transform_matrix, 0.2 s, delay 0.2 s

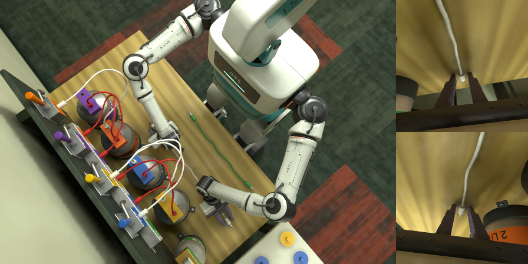R 423 -172 18, 1 -54 -84, 100 1 0, 32. L 452 349 18, 7 64 -77, -99 12 0, 32. Base. Camera 499 213 1354, -16 -17 -97, -75 67 0
right matrix: -0.008 1.000 0.006 0.423 0.839 0.010 -0.544 -0.172 -0.544 0.001 -0.839 0.018; gripper: 0.032
left matrix: -0.092 -0.993 0.072 0.452 -0.761 0.117 0.638 0.349 -0.642 0.004 -0.766 0.018; gripper: 0.032
base: 0.000 0.000 0.000

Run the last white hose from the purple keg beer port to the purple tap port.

right matrix: -0.008 1.000 0.007 0.423 0.840 0.010 -0.543 -0.172 -0.543 0.002 -0.840 0.018; gripper: 0.000
left matrix: -0.095 -0.993 0.073 0.452 -0.760 0.120 0.638 0.349 -0.642 0.005 -0.766 0.018; gripper: 0.000
